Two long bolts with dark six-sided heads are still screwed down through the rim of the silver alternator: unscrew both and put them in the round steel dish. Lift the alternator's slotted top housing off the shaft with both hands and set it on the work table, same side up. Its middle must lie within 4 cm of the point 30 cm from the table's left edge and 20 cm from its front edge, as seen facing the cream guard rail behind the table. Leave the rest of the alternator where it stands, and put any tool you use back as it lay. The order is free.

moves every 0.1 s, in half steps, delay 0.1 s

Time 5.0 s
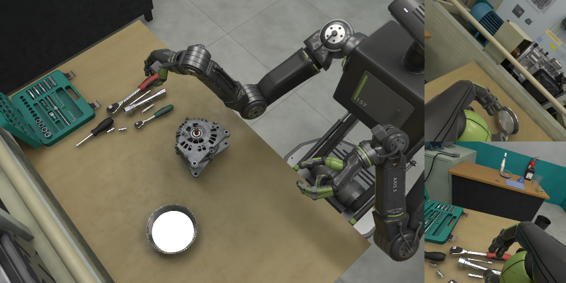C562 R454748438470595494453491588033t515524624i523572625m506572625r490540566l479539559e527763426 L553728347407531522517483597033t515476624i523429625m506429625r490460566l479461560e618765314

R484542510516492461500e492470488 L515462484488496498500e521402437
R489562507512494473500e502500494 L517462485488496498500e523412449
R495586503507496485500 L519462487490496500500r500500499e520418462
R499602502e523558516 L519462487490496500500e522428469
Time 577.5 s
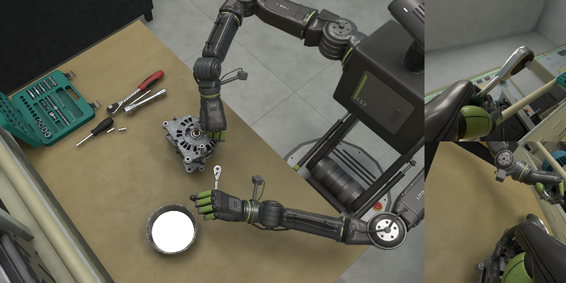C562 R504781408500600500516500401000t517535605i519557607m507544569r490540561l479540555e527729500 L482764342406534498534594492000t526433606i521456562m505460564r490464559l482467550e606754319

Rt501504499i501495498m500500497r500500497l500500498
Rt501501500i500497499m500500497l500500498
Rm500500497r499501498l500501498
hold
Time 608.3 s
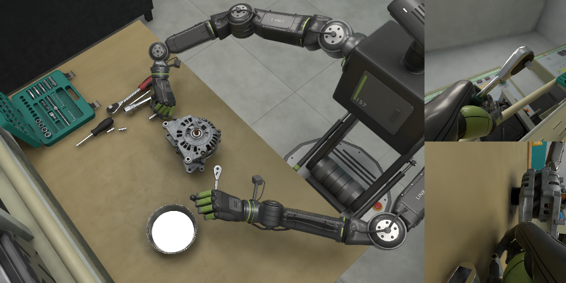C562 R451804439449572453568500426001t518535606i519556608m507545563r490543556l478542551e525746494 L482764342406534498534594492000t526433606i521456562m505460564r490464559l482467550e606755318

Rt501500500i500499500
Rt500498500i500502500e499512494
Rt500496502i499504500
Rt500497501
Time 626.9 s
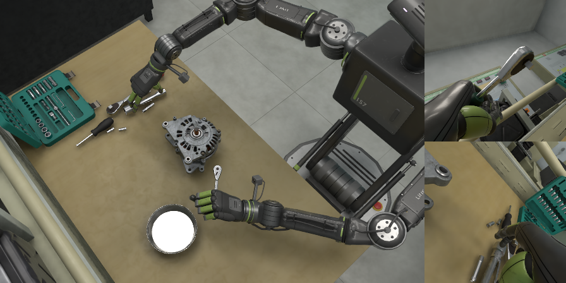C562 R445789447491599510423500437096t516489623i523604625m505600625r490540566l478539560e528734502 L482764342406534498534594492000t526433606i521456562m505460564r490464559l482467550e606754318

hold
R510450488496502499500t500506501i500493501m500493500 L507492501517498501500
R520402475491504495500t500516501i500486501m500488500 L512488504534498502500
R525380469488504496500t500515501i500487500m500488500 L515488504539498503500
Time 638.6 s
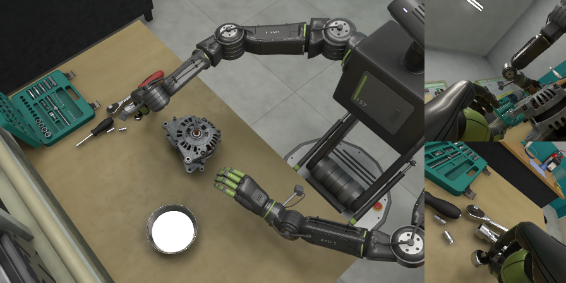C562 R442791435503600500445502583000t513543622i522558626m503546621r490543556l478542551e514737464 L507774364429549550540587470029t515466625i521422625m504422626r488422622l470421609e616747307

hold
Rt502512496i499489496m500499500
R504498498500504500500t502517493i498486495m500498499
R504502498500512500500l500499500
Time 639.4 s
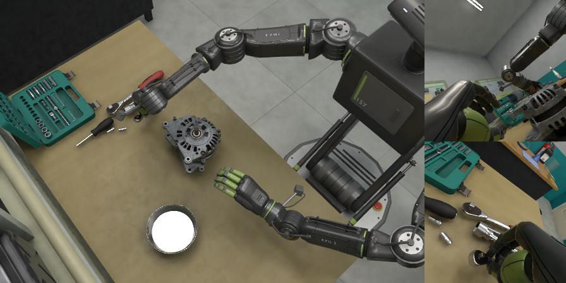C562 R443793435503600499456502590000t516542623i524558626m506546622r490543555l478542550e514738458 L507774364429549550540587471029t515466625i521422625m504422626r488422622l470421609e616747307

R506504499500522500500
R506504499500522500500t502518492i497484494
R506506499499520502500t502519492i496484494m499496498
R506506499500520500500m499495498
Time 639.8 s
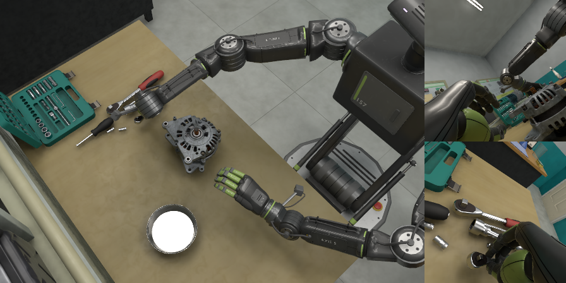C562 R443795435503600499471502596000t515542623i525557626m506546622r490543555l478542550e514739452 L507774364429549550540587471029t515466625i521422625m504422626r488422622l470421609e616747307

R506506502500522500500t502520491i495484493
R506504499500522500500t503521491i496483493
R506504499500518500500t503522490m499495497
Rt503524489i497482492m499494497
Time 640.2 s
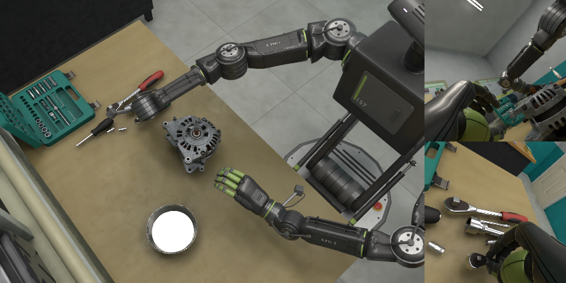C562 R443797435503600499486502599000t515542623i523557626m506545622r490543555l478542550e515739443 L507774364429549550540587471029t515466625i521422625m504422626r488422622l470421609e616747307

Rt504524489i497481492
R503496503500500503500
hold
R504496501i494480491
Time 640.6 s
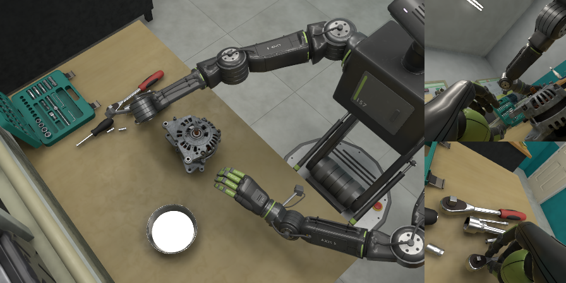C562 R443797435502600499488502599000t514544623i526557626m503544622r490543555l478542550e515739443 L507774364429549550540587471029t515466625i521422625m504422626r488422622l470421609e616747307

R506496499500500500500
R504498501
R503500503t506521490i491481491
R503502505
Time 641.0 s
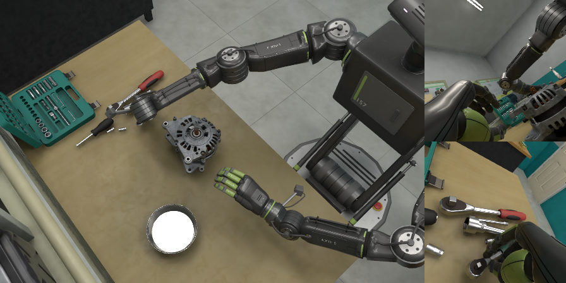C562 R443797435502600499489502599000t514545622i529554625m503544622r490543555l478542550e515739442 L507774364429549550540587471029t515466625i521422625m504422626r488422622l470421609e616747307

R503504505
R503504505t507519491i495479491
R505504504t506511495i497483493m502498499l501501500
R503504505t506507497i498485494m502500500
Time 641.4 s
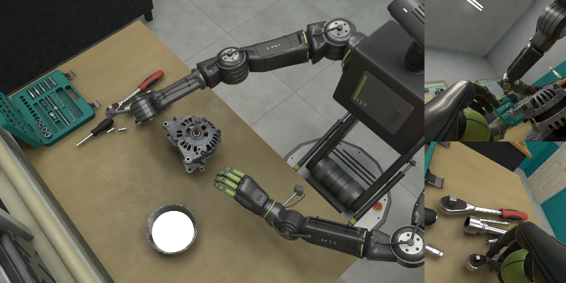C562 R443799436502600499488502599000t514545623i523558627m503544622r490543555l478542550e515740443 L507774364429549550540587471029t515466625i521422625m504422626r488422622l470421609e616747307

R503502503t505511496i498484493m502499499
R504502501t504515494i496483493m500498499
R503504500t504519492i495481492m500496498
R503504500t504522489i495480491m500495497
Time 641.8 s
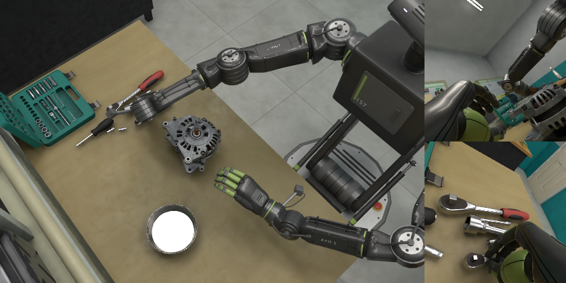C562 R443800436502600499489502599000t516542623i524558626m505544621r490543555l478542550e515741442 L507774364429549550540587471029t515466625i521422625m504422626r488422622l470421609e616747307

R504496501t505525488i496479491m500495497
Rt505526487i496478490m499494496
R504496501
Rt506524488
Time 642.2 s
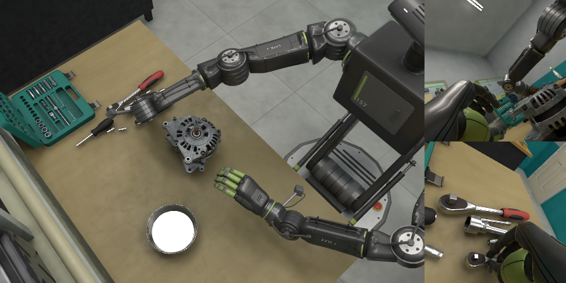C562 R443800436502600499488502599000t515543623i520559627m505542621r490543555l478542550e515741443 L507774364429549550540587471029t515466625i521422625m504422626r488422622l470421609e616747307

hold
hold
Rt503525487i501477490m499496497
R504498498500494500500
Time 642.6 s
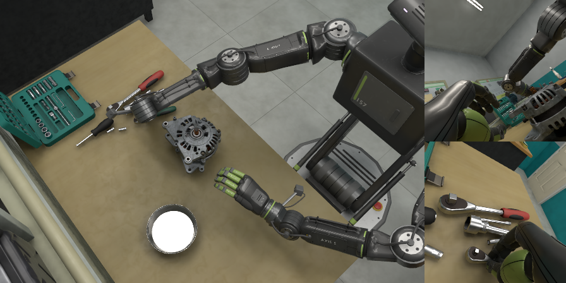C562 R443800436502600499488502599000t516543623i519559627m506541620r490543555l478542550e515741443 L507774364429549550540587471029t515466625i521422625m504422626r488422622l470421609e616747307

R505498497500486500500t502525488
R507498498500484500500
R508498496500486500500
R507500498500490500500t500525488
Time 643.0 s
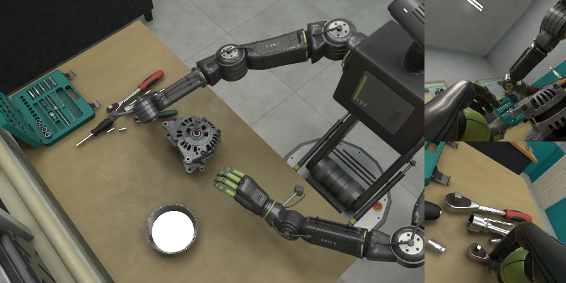C562 R444801436503600499479502598000t516542623i517559626m505540619r490543555l478542550e514742449 L507774364429549550540587471029t515466625i521422625m504422626r488422622l470421609e616747307

R506502499
R503504500
R503496500t499525488
hold
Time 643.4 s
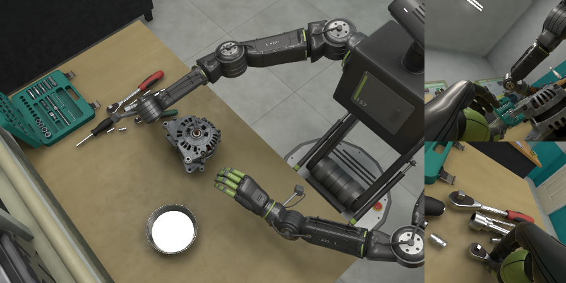C562 R444801435503600499476501597000t516542623i517559626m505540619r490543555l478542550e514742450 L508774364429549550540587471029t515466625i521422625m504422626r488422622l470421609e616747307

Rt498525487
hold
Rt497525488i502477490
hold
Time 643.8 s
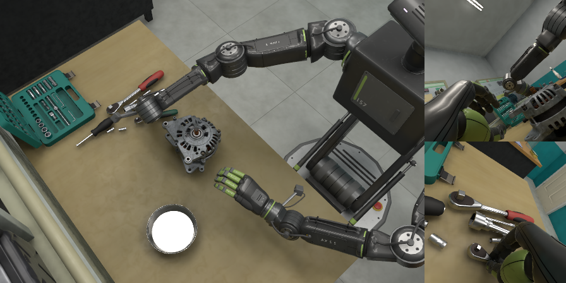C562 R444801435503600499476502597000t516542623i518559626m505540620r490543555l478542550e514742450 L507774364429549550540587471029t515466625i521422625m504422626r488422622l470421609e616747307

R504498501500496500500
R503496500500488500500t497524488i491484494m499495498
R504496501500482500500
R504496501500478500500
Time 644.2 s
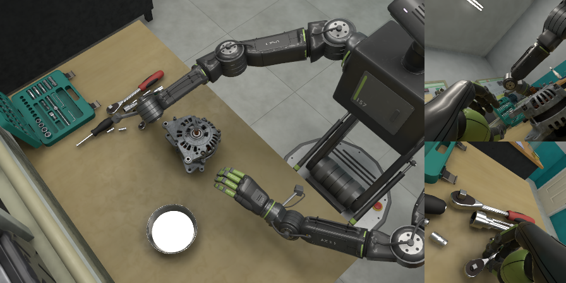C562 R444801435503600499471502596000t516544623i528556626m506541621r490543555l478542550e514742454 L507774364429549550540587471029t515466625i521422625m504422626r488422622l470421609e616747307

R504496501500478500500i492480491m499495497
R503498500499478502500
R503498500499478502500i496476490
R503498500500478500500t497524488i502474489
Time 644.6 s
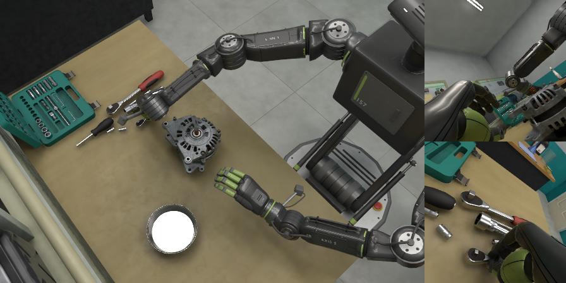C562 R444800435503600499455502590000t516543623i517560627m505540620r490543555l478542550e515743462 L507774364429549550540587471029t515466625i521422625m504422626r488422622l470421609e616747307

R503498500500482500500
R503498500500490500500
R503496500t496524488i496477490
hold
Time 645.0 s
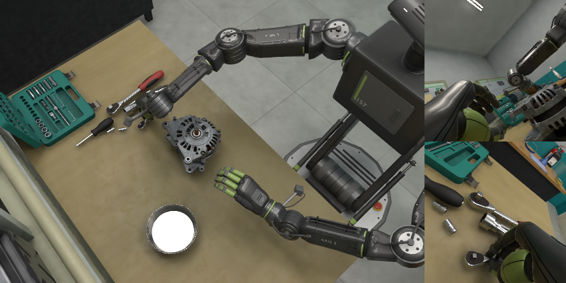C562 R444801436503600500446502584000t516543623i524558627m505540620r490543555l478542550e515743464 L507774364429549550540587471029t515466625i521422625m504422626r488422622l470421609e616747307

hold
Ri499475489
R503498500500502500500
R502498501500506500500
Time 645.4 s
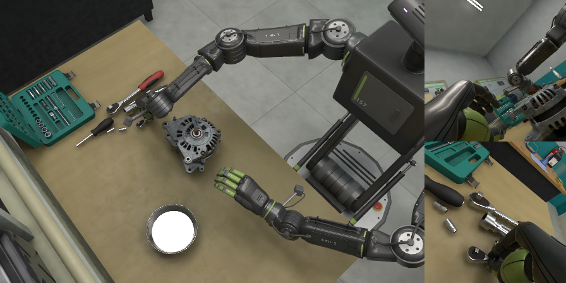C562 R444800436503600500446502584000t516543623i522559627m505540620r490543555l478542550e515743464 L507774364429549550540587471029t515466625i521422625m504422626r488422622l470421609e616747307

R500496503500512500500t495524488i496478490
R499496504500514500500
R500498503500514500500
R500498503500514500500i500474489
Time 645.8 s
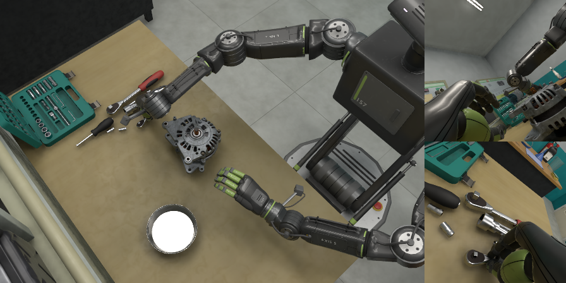C562 R444801436503600499454502589000t516543623i517560627m505540620r490543555l478542550e515743461 L507774364429549550540587471029t515466625i521422625m504422626r488422622l470421609e616747307

R500498503500512500500
hold
R503498500502502501500t494524488i494480491
Rt494525488i493482492
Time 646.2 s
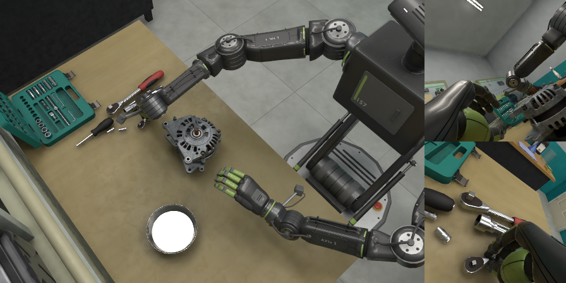C562 R443801436503600499460502592000t516543623i527556626m505540620r490543555l478542550e514743458 L507774364429549550540587471029t515466625i521422625m504422626r488422622l470421609e616747307

hold
Rt494524488i497477490
Rt492493500i498505501m499495497
Rt494490500i499507501
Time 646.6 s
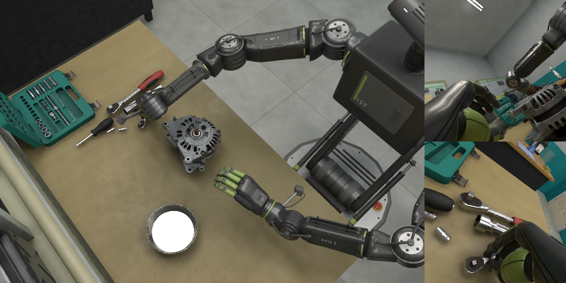C562 R443801436503600500460501592000t516544623i525558627m505541620r490543555l478542550e514743458 L507774364429549550540587471029t515466625i521422625m504422626r488422622l470421609e616747307

Rt495491499i499506500
Rt492488500i498505500l500499501
Rt492492501i498502500
Rt492494501i499500499
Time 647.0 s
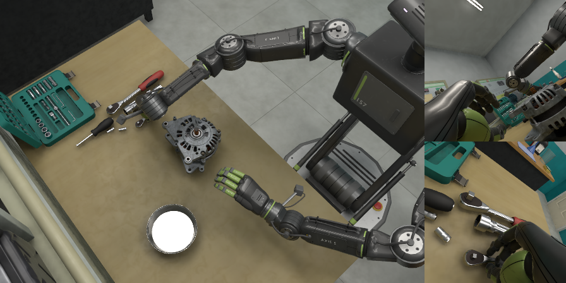C562 R443801436503600500460501592000t515536623i523565627m504535618r490543555l478542551e514743458 L507774364429549550540587471029t515466625i521422625m504422626r488422622l470421609e616747307

Rt493496501i499501499
Ri499501499
Ri499500499
hold
hold
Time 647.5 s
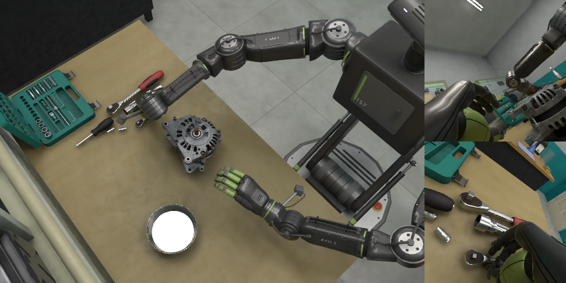C562 R443801436503600500460501592000t515536623i521565626m504535618r490543555l478541551e514743458 L507774364429549550540587471029t515466625i521422625m504422626r488422622l470421609e616747307

R503476500
R503454500500498500500
R508434499499486502500
R517424498499472502500e501468555
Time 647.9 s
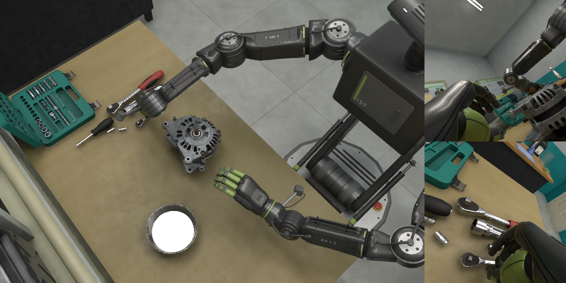C562 R444793436502600500456501590000t515536623i521565625m504535618r490543555l478541551e514740462 L507774364429549550540587471029t515466625i521422625m504422626r488422622l470421609e616747307

R526424493499462502500
R538434482499460502500
R549454468500460503500
R558474457500460503500
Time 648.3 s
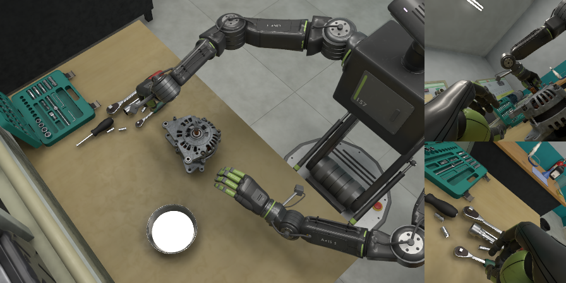C562 R451780433501600500432501574000t515536623i521565625m504535618r490543555l478541551e516735475 L507774364429549550540587471029t515466625i521422625m504422626r488422622l470421609e616747307

R562482453500462500500
R558484457500466500500
R537490474500478500500
R516496490
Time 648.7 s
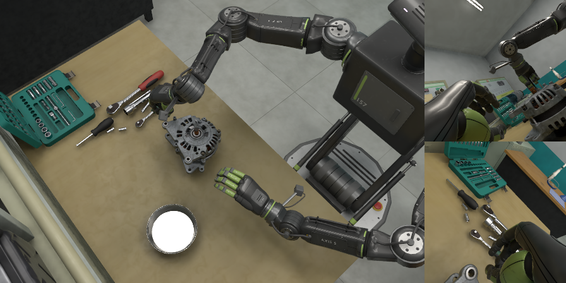C562 R462777425500600500417500555000t515536623i521565625m504535618r490543555l478541551e517735479 L507774364429549550540587471029t515466625i521422625m504422626r488422622l470421609e616747307

hold
hold
hold
hold
R514498496499496502500
